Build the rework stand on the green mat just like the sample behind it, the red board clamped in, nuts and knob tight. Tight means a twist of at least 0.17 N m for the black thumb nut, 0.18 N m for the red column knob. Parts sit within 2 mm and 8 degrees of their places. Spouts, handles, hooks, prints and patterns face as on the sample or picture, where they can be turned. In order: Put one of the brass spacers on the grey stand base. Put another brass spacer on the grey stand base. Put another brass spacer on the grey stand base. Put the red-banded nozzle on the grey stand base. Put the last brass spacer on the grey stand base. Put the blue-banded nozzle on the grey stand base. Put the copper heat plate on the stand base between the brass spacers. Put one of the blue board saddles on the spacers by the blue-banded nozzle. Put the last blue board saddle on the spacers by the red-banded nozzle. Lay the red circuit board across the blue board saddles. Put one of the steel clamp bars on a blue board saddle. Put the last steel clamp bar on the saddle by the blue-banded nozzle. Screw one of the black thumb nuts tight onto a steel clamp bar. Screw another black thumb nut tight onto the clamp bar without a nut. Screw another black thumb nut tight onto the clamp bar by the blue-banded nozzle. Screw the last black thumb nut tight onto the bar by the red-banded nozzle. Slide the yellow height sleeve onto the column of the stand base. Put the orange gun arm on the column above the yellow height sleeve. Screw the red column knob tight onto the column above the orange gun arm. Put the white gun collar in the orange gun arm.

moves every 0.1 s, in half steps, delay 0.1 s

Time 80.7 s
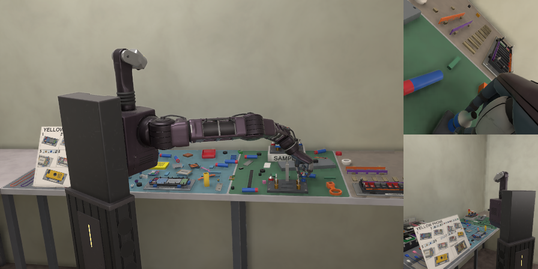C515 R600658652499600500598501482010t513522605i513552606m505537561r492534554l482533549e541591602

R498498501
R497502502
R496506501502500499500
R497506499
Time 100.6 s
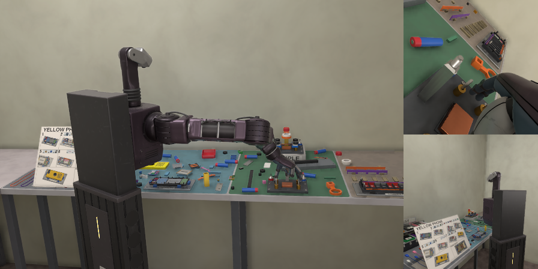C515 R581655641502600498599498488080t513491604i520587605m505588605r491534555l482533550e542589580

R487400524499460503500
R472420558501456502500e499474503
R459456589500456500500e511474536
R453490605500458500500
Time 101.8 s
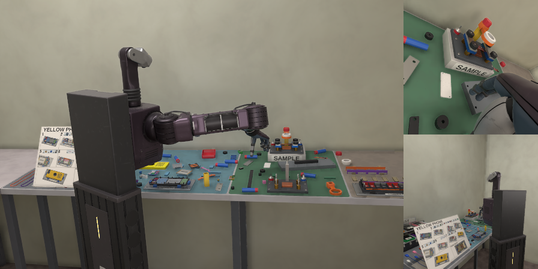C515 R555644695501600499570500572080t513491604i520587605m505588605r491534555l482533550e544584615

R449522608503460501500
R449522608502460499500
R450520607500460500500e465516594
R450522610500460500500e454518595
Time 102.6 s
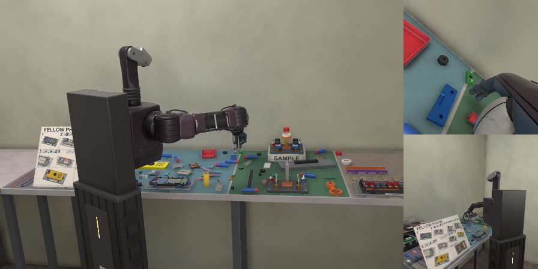C515 R534654740500600500519500598080t513491604i520587605m505588605r491534555l482533550e525596653

R489532522500488500500
R497518507
R500504500
hold
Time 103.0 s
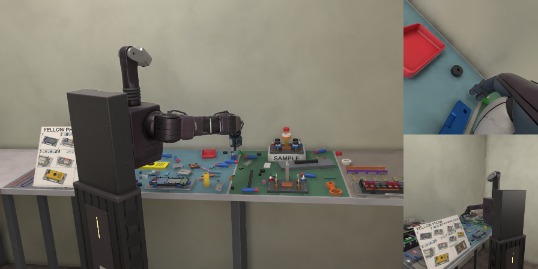C515 R532659745500600500511500599080t513491604i520587605m505588605r491534555l482533550e520601657

hold
hold
R497504499
R496510498
R496520498
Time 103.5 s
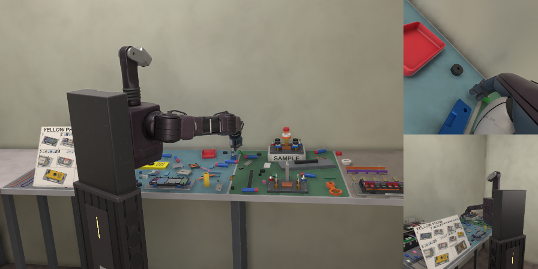C515 R532660745500600500511500599080t513491604i520587605m505588605r491534555l482533550e520601657

R499526498
R498522501
R497514499
hold
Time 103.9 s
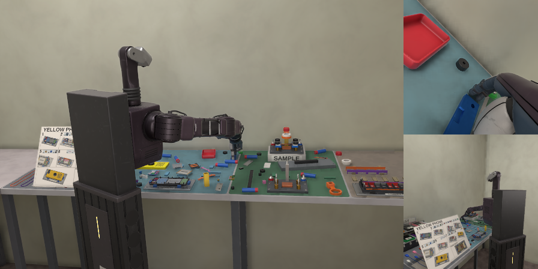C515 R532665745500600500511500599080t513491604i520587605m505588605r491534555l482533550e519604658

R499500498
hold
hold
Rt500508501i500495501m500495500
Ri500493501m500490500
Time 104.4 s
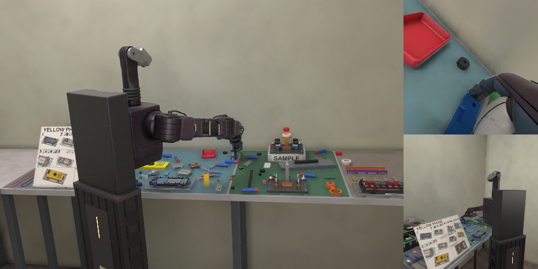C515 R532665744500600500511500599080t513491604i520587605m505588605r491534555l482533550e519605658

Rm500495500
Rt500504500i500496500m500495500
Ri499500500m500499500
Rt500512501i499496501m500494500r500500498l500500499
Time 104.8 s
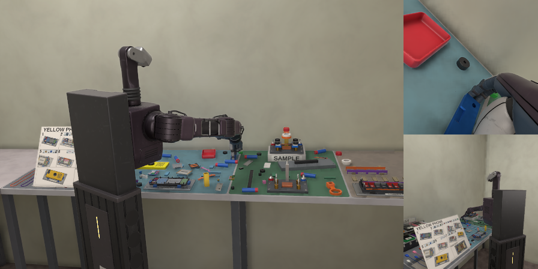C515 R532665744500600500511500599070t513498604i520581605m505581605r491534555l482533550e519605658

Rt500520501i499491501m500490500l501500498
Rt500522500i500489501m500489499r500500497
Rt501522500i500488501m500487499l501501498
Rr500500498l501500498
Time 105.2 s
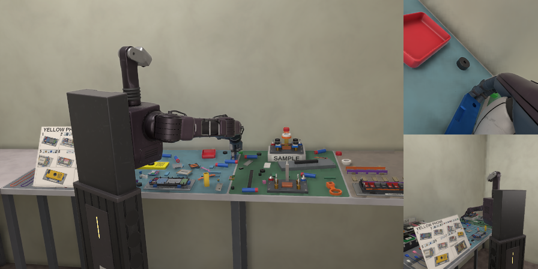C515 R532665744500600500511500599067t513500605i520580606m505580605r492534553l482533548e519605658

Rr500500498l500500498
Rr500500498l500500498
hold
R497494499r500500498l500500498
R501466494
R509436482
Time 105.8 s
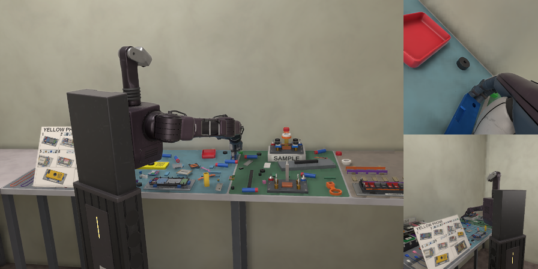C515 R532664744500600500511500599067t513500605i520580606m505580605r492533550l482533544e520603657

R525426449r500501499l500501499e566444440
R543436414e578446409
R554454392500502500500e575456394
R559468384
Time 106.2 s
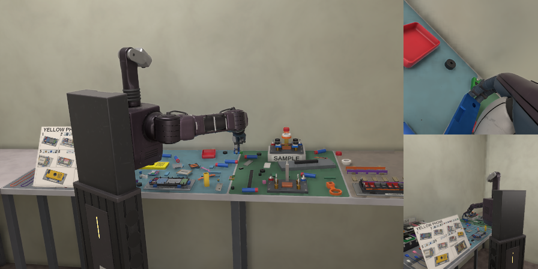C515 R540651732500600500511500599067t513500605i520580606m505580605r492534548l482534543e535592640

R557476383500502500500r500501499l500501499
R560476383500502500500
R560478383498504501500e529486387
R560478383e519488390
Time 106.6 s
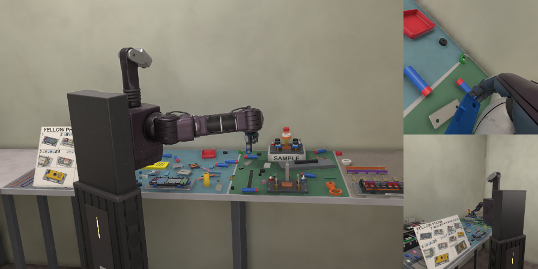C515 R553646708501600501513499599067t513500605i520580606m505580605r492535547l481535542e544589616

R560478383499502498500e511492393
R559478384499502498500
R559478384
R558476387500502500500
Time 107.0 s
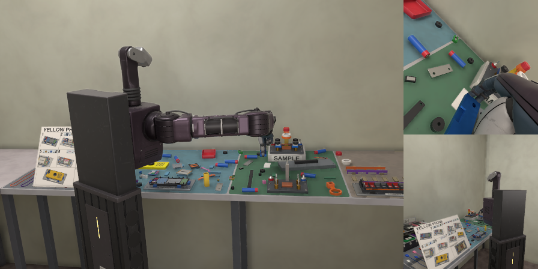C515 R566641683501600501515499599067t513500605i520580606m505580605r492535547l481535542e545588594

R558478387500504500500
R559478384
R559480384499504498500
R558488387
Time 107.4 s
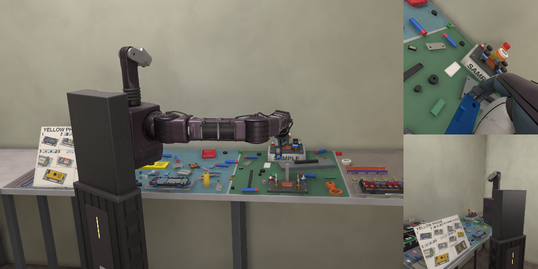C515 R579637659501600501517499598067t513500605i520580606m505580605r492535547l481535542e541588577

R551520402
R541552423
R524568454
R507562483
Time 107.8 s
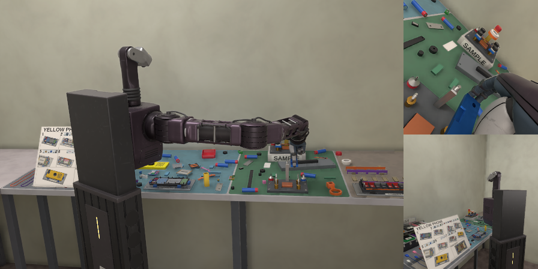C515 R590643640502600501518499598067t513500605i520580606m505580605r492535547l481535542e539591572

R499538498
R497512502
hold
hold
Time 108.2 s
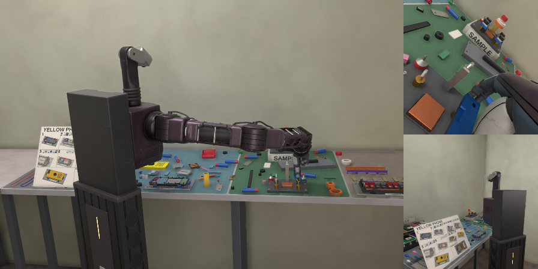C515 R590650639502600500518499598067t513500605i520580606m505580605r492535547l481535542e539592572

R499502503499502503500
R501504504499502506500
R499506503499500506500
R497506502
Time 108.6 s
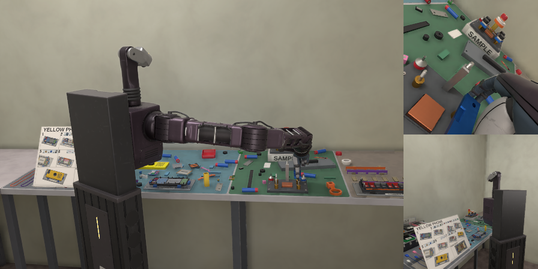C515 R591651639499600500519500598067t513500605i520580606m505580605r492535547l481535542e540593574

R498506501
R498506501
hold
hold
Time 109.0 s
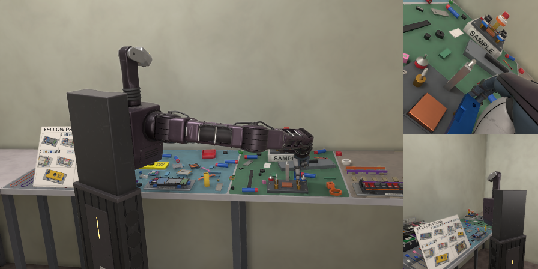C515 R591652639499600500519500598067t513500605i520580606m505580605r492535547l481535542e540593574

hold
R497500499
R497506499
R497518499
R496526501
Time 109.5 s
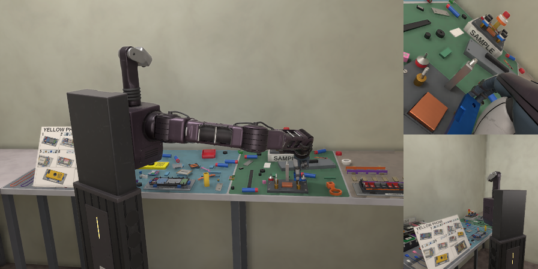C515 R591653639499600500519500598067t513500605i520580606m505580605r492535547l481535542e540594575

R498524501
R498512501
R497504499
hold
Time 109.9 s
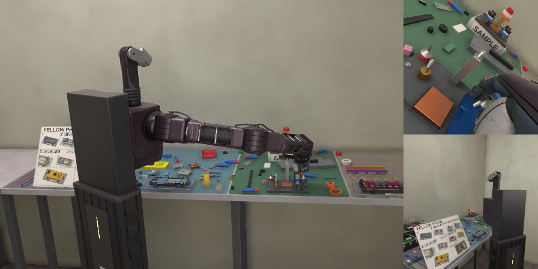C515 R591658639499600500519500598067t513500605i520580606m505580605r492535547l481535542e540595575

hold
hold
Rt501511500i500495500m500494500
Rt499500500i500500501m500499500
Rt500498500i500502500m500502500
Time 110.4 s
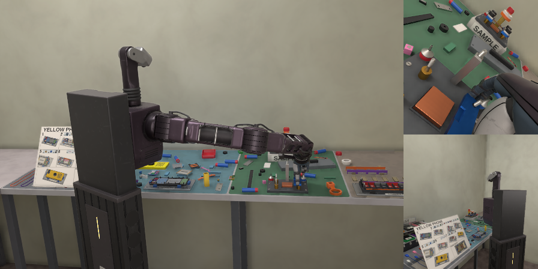C515 R590658639499600500519500598069t513499605i520581606m505581605r492535547l481535542e540595575

Rt500496500i500504500m500504500
Rt500496500i500504499m500505500
Rr500500501l500500501
Rt500498500r500499503l500499503
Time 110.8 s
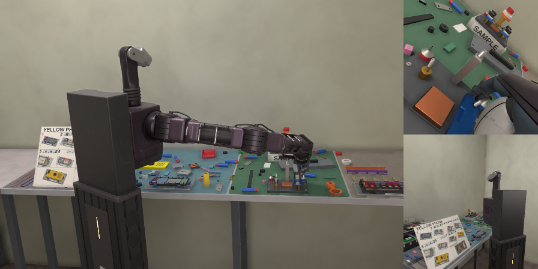C515 R590658639499600500519500598078t512494604i520585605m505586605r492535548l481535543e540595575

Rt500498500l501497503
Ri500501500r500499506l500499503
Rl500500502
Rl500500502
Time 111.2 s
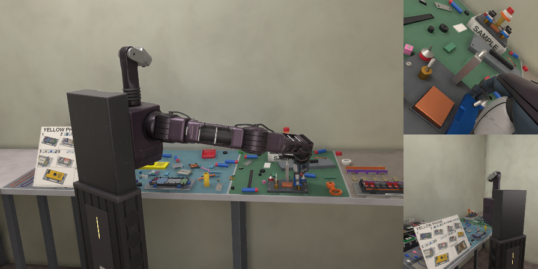C515 R590658639499600500519500598080t512492604i520586605m505586605r492534553l481533546e540595575

Rr500500502
R498496501l500500501
R498492501l500500501
R498478501l501500501
R497456502l501500502
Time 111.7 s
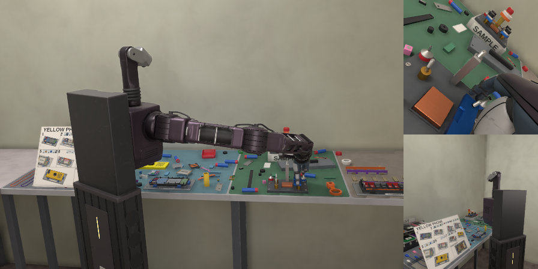C515 R591657639499600500519500598080t512492604i520586605m505586605r492534555l482533548e540595575

R492436510500496500500
R485420525500490500500
R472430551500486500500
R458460583500484500500
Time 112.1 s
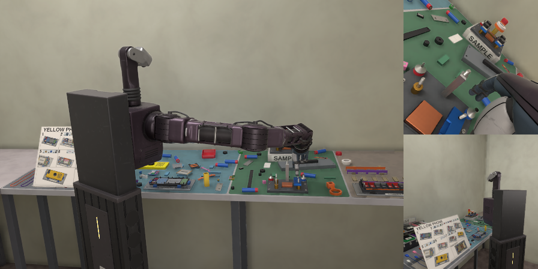C515 R589643643499600500514500599080t512492604i520586605m505586605r492534555l482533550e541591575

R450486603500482500500e518492551
R449498608500482500500e517498564
R450506603501484497500e517504566
R451518595502484499500e512506563
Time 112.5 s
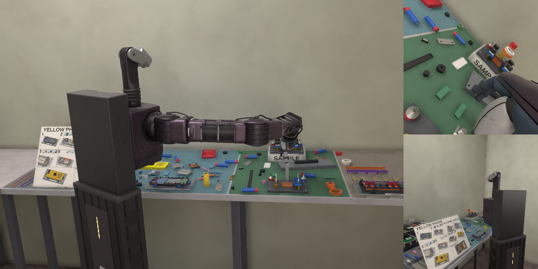C515 R579640664499600500502500600080t512492604i520586605m505586605r492534555l482533550e544591588

R462530572500486500500e508514558
R478542542500490500500e502520535
R490538517500494500500
R495520503
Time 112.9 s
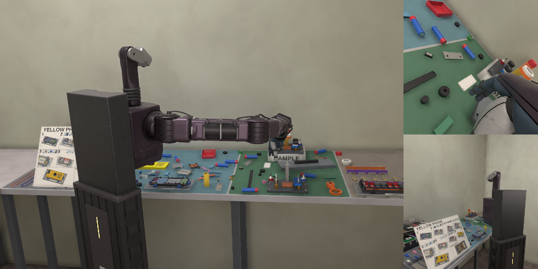C515 R572648676499600499493501600080t512492604i520586605m505586605r492534555l482533550e545594597

hold
hold
hold
B500500503
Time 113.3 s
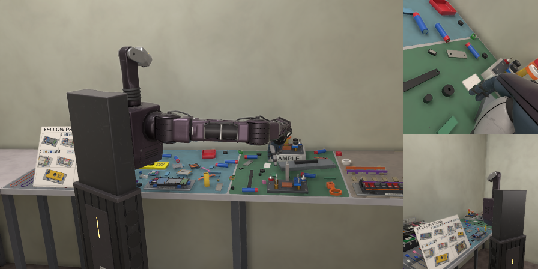C515 R572649677499600499492501600080t512492604i520586605m505586605r492534555l482533550e545594597

B500502511
B500504522
B499506534
B499507545
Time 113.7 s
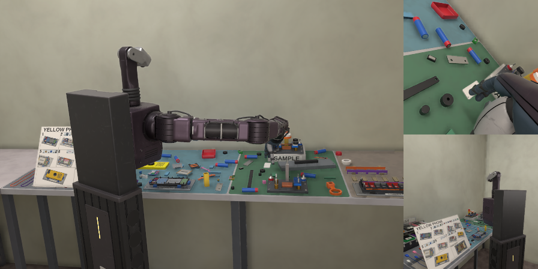C515 R567649686499600499486500599080t512492604i520586605m505586605r492534555l482533550e545594605

B498509555
B498510563
B498512569
B498512575
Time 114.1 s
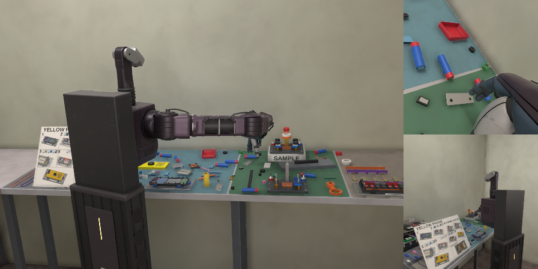C515 R548649712499600499469500595080t512492604i520586605m505586605r492534555l482533550e541594628

B498513579
B498513580
B498513578
B497512576
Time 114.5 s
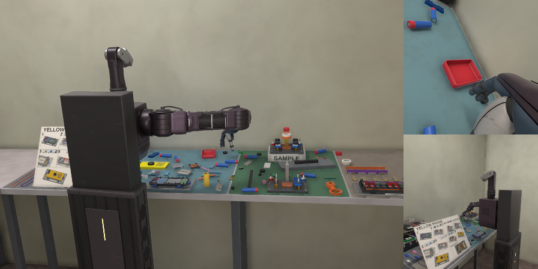C515 R516649741500600499447501585080t512492604i520586605m505586605r492534555l482533550e529594657

B497512573
B498511565
B499510557
B499508548
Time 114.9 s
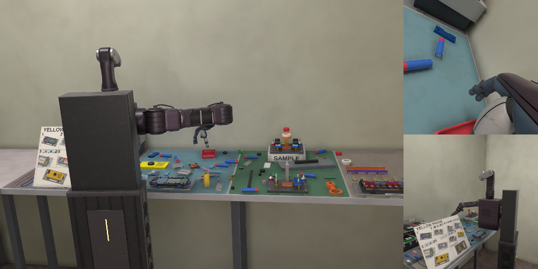C515 R485649758500600499432501573080t512492604i520586605m505586605r492534555l482533550e514594679

B499506538
B499504527
B500502516
hold
